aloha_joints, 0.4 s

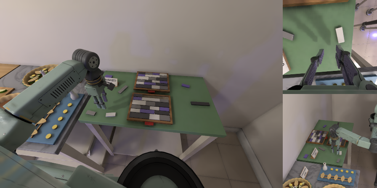R joints -111 96 79 115 79 99 74, 484 346 855, -2 -1 -100, -98 -18 2, 36. Torso joints 586. Base. Head 22 48. Camera 229 29 1314, 62 25 -74, 37 -93 0
[-1.933, 1.673, 1.378, 2.007, 1.387, 1.724, 1.290, 0.30, 0.586, 0.000, 0.000, 0.000, 0.377, 0.838]

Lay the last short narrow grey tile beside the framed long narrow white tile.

[-2.078, 1.625, 1.377, 1.974, 1.443, 1.732, 1.512, 0.30, 0.586, 0.000, 0.000, 0.000, 0.376, 0.838]
